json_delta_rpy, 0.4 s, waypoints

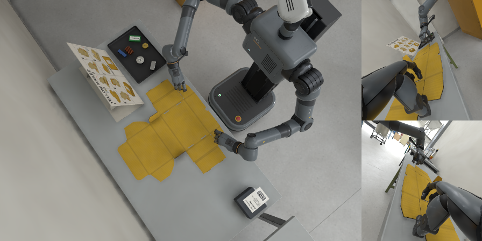R 476 -191 32, 9 25 -96, 33 90 27, 26, tips 18 17 108, 27 76 109, 6 44 75, -13 40 67. L 478 186 32, 12 -25 -96, -35 89 -27, 27, tips 17 -16 107, 27 -76 109, 6 -44 74, -13 -40 66. Base. Camera 792 248 1511, -13 -18 -97, -81 58 0

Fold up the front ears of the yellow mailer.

{"right": {"position": {"x": 1.2, "y": 4.1, "z": -23.2}, "rotation": {"roll": 0.0, "pitch": 0.1, "yaw": -0.6}, "grip": 0.28, "thumb": {"thumb_x": 0.0, "thumb_y": -0.1, "thumb_z": -0.1}, "index": {"index_x": -0.3, "index_y": 0.1, "index_z": -0.1}, "middle": {"middle_x": 0.0, "middle_y": 0.0, "middle_z": 0.1}, "ring": {"ring_x": -0.2, "ring_y": 0.2, "ring_z": -0.6}}, "left": {"position": {"x": 1.9, "y": 2.8, "z": -22.8}, "rotation": {"roll": -0.2, "pitch": 0.2, "yaw": -0.9}, "thumb": {"thumb_x": -0.6, "thumb_y": -0.1, "thumb_z": 0.4}, "index": {"index_x": -0.3, "index_y": -0.1, "index_z": -0.1}, "middle": {"middle_x": 0.0, "middle_y": 0.0, "middle_z": 0.1}, "ring": {"ring_x": -0.2, "ring_y": -0.2, "ring_z": -0.6}}, "base": {"forward": -0.1, "left": 0.0, "turn_left": 0.0}}
